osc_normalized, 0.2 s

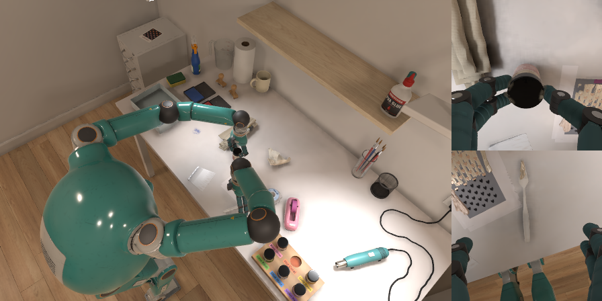R 441 -196 107, 0 0 -100, -34 -94 0, 126, tips 0 -75 145, 12 74 147, -12 74 147. L 615 0 59, -1 1 -100, 0 -100 -1, 32, tips 0 25 145, 12 -24 146, -12 -24 146. Base. Camera 7 -601 1305, 38 42 -82, 77 -64 3

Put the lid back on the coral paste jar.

[0.000, 0.000, 0.000, 0.000, 0.000, 0.000, -1.00, 0.000, 0.000, 0.000, 0.000, 0.000, 0.000, 0.000, 0.000, 0.000, 0.000, 0.000, 0.000, 0.000, 0.000, 0.000, 0.72, 0.000, 0.000, 0.000, 0.000, 0.000, 0.000, 0.000, 0.000, 0.000, 0.000, 0.000, 0.000]
